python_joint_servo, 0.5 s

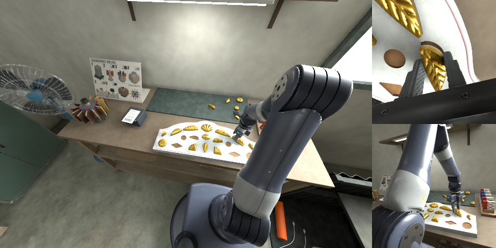R joints 9 39 97 0 44 118, 471 -65 57, -1 0 -100, 80 -60 0, 31. Torso joints 538. Base. Camera 15 168 707, 60 12 -79, 19 -98 0
arm.servo_j([0.157, 0.683, 1.697, -0.005, 0.765, 2.061])
arm.gripper.move(0.031)
torso.move(0.538)
base.move(0.000, 0.000, 0.000)

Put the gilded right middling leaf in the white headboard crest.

arm.servo_j([0.155, 0.688, 1.692, -0.006, 0.765, 2.060])
arm.gripper.move(0.029)
